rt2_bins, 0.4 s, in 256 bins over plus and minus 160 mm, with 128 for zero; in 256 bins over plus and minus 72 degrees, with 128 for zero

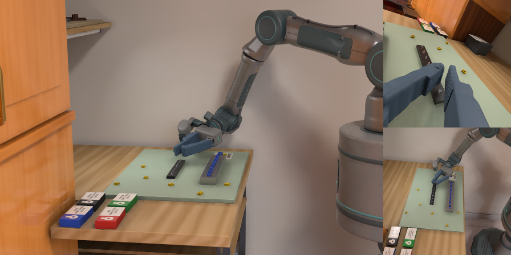R 669 25 57, 25 94 -25, 97 -23 12, 8. Base. Camera -243 1725 536, 44 -87 -21, -89 -45 -1

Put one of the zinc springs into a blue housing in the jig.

0 131 126 122 130 129 123 230 128 128 128
